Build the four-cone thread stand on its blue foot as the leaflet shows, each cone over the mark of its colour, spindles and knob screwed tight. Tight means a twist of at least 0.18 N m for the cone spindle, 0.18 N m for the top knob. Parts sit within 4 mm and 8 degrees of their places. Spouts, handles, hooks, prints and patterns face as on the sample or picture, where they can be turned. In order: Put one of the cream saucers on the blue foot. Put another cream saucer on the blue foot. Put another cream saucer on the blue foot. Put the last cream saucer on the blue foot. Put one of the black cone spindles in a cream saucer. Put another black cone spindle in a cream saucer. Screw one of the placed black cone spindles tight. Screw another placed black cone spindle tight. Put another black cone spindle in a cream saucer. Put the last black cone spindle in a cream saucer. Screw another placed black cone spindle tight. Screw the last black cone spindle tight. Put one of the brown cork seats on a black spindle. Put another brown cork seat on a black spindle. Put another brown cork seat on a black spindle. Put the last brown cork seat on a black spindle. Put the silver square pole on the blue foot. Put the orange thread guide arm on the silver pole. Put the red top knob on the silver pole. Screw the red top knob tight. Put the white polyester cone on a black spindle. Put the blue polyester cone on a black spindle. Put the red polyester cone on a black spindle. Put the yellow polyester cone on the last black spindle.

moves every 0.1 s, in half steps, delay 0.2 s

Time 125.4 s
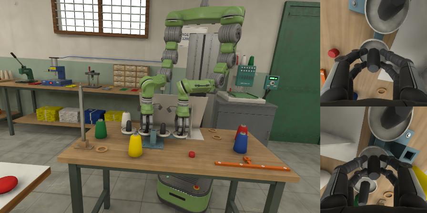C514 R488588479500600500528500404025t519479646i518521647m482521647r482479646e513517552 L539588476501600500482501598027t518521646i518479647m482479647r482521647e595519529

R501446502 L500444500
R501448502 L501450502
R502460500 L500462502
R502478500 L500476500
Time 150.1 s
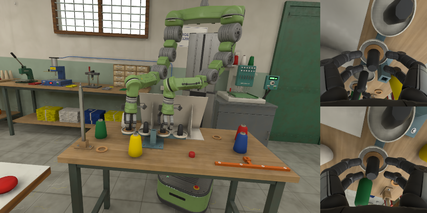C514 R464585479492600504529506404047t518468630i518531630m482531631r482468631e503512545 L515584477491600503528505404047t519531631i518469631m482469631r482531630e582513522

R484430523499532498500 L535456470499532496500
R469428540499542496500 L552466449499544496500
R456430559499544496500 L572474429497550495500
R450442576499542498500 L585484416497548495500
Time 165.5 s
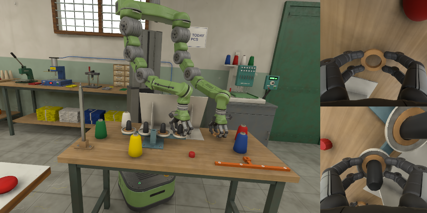C514 R538594476501600500439501580045t519470631i518531630m482532631r482469631e479518525 L602606501500600500529500404040t518528631i518472630m482472631r482527631e562513561

R498494501
R498488501
R500472502t500499500m500500499
R500454500m500499499
R500444502
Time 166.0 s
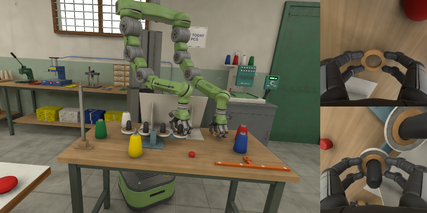C514 R538593476501600500439500580046t519469631i518531630m482532631r482469631e479518525 L602606501500600500529500404040t518528631i518472630m482472631r482527631e562513561

R498440501
R498448501
R498464500
R500480500
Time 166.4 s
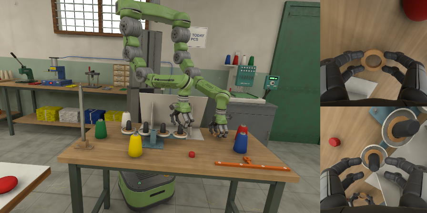C514 R538582476501600499439501580047t519468631i518531630m482532630r482469631e478517526 L602606501500600500529500404040t518528631i518472630m482472631r482527631e562513561

hold
R498496501
R498498501
hold
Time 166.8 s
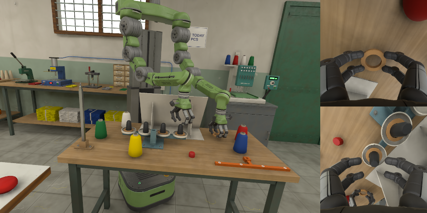C514 R538578476501600500439501580047t519468631i518531630m482532630r482469631e479516526 L602606501500600500529500404040t518528631i518472630m482472631r482527631e562513561

Rt499499502i500502502m500502502r500498502
Rt499490510i500511510m500511510r500489510
Rt500475516i500526516m500526516r500473516
Rt500466513i500532514m500531514r500468514
Rt500472506i500527507m500526507r500473507
Rt500483500i500516501m500516501r500484501
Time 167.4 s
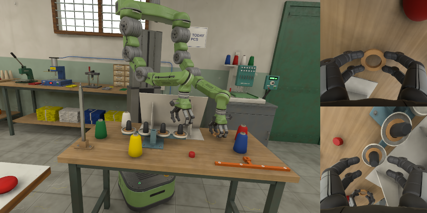C514 R538578476501600500439500580069t518458641i518543640m482543640r482457640e479516525 L602606501500600500529500404040t518528631i518472630m482472631r482527631e562513561

Rt500491499i500510499m500510499r500490499 Li499506499m499507498r499495499
Rr500495499
Rm500503500
hold
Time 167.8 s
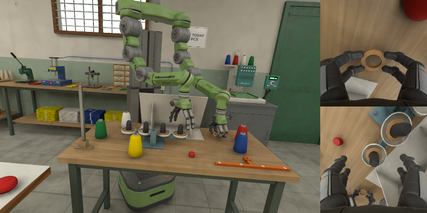C514 R538578476501600500439500580126t518428647i518571647m482571647r482428647e479516525 L602606501500600500529500404040t518528631i518472630m482472631r482527631e562513561

R494496500500500502500t500511500i500493500m500493500r500506500 L498496500
R486492497497504503500t500513500i500487500m500487500r500512500 L497492497
R472486489492510508500t500511500i500488500m500488500r500512500 L496484493
R455476480484518513500t500507500i500488500m500489500r500511500 L493476488
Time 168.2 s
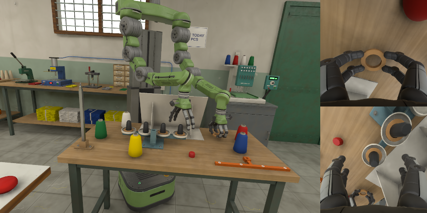C514 R538578476500600500440500580122t518432647i518570647m482570647r482430647e478516526 L601605501500600500529500404040t518528631i518472631m482472631r482527631e561513560

R437466472479524517500t500506500i500488500m500488500r500512500 L490468483
R419458463474532522500i500488500m500488500r500512500 L487458476
R406450455470536528500t500505500i500488500m500488500r500512500 L487448470500502500500
R395444451468538529500t500506500i500488500m500488500r500512500 L487440464
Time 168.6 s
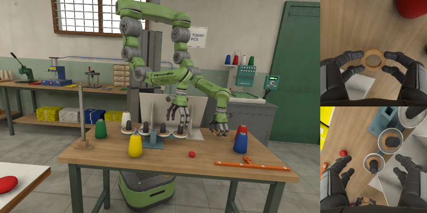C514 R528572470490599489451505587095t518443647i518554647m482555647r482445647e475516528 L600600498501600500529500404040t518528631i518472631m482472631r482527631e561512559

R390442447465538530500t500508500i500488500m500488500r500512500 L484434459500504500500
R386442446465536532500t500509500i500488500m500488500r500512500 L484428457500506500500
R386440444467534531500t500509500i500488500m500488500r500512500 L482426456500508500500
R386440444470530529500t500509500i500488500m500488500r500512500 L482428456502510500500
